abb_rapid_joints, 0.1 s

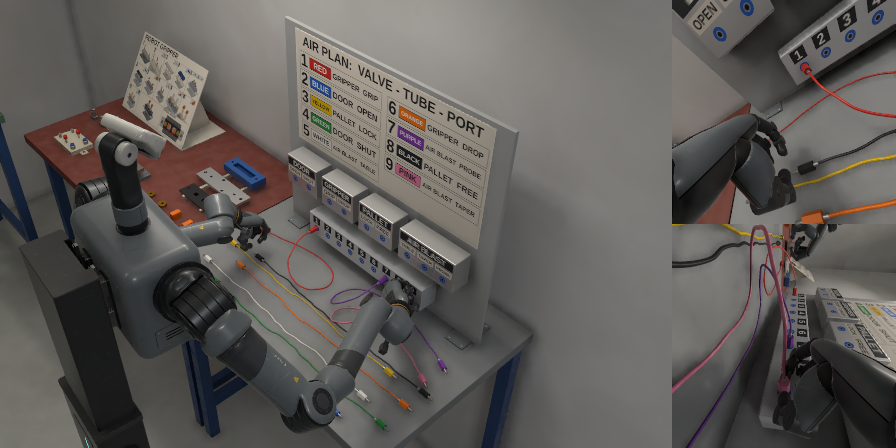R joints 18 42 -31 93 83 -19 -100, 674 -176 84, 85 6 -53, 5 98 20, 4, tips 17 31 107, 25 57 108, 6 45 64, -14 43 56. L joints -10 31 -18 118 1 -69 46, 485 292 48, 0 -2 -100, -96 -29 0, 8, tips 17 -29 107, 25 -63 109, 6 -44 75, -13 -40 67. Torso joints 762. Base. Camera -334 -1164 1485, 47 61 -63, 79 -61 0
T_ROB_R: MoveAbsJ [18.4,42.2,-30.9,92.6,83.5,-19.4,-100.2], vmax, fine, tool0;
T_ROB_R: g_MoveTo 3.5;
T_ROB_R: Set_thumb [17.2,31.2,107.1];
T_ROB_R: Set_index [24.9,57.5,108.0];
T_ROB_R: Set_middle [5.6,44.9,63.5];
T_ROB_R: Set_ring [-13.6,43.2,56.2];
T_ROB_L: MoveAbsJ [-10.1,30.6,-17.6,117.9,0.9,-69.1,45.5], vmax, fine, tool0;
T_ROB_L: g_MoveTo 8.1;
T_ROB_L: Set_thumb [17.1,-28.9,107.2];
T_ROB_L: Set_index [25.5,-63.5,108.6];
T_ROB_L: Set_middle [5.6,-43.6,75.1];
T_ROB_L: Set_ring [-13.1,-40.4,66.6];
Set_torso [762.4];
Set_base [0.0,0.0,0.0];

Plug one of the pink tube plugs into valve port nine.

T_ROB_R: MoveAbsJ [17.7,42.6,-30.8,93.7,82.6,-19.3,-99.3], vmax, fine, tool0;
T_ROB_R: g_MoveTo 6.5;
T_ROB_R: Set_thumb [17.6,29.8,107.1];
T_ROB_R: Set_index [24.9,60.5,108.0];
T_ROB_R: Set_middle [5.6,44.9,63.4];
T_ROB_R: Set_ring [-13.5,43.2,56.1];
T_ROB_L: MoveAbsJ [-10.3,30.7,-17.6,118.1,0.8,-69.1,45.5], vmax, fine, tool0;
T_ROB_L: Set_thumb [17.1,-28.7,107.2];
T_ROB_L: Set_index [25.8,-63.5,108.5];
T_ROB_L: Set_middle [5.6,-43.5,75.1];
T_ROB_L: Set_ring [-13.1,-40.4,66.7];
Set_base [0.1,0.0,0.0];
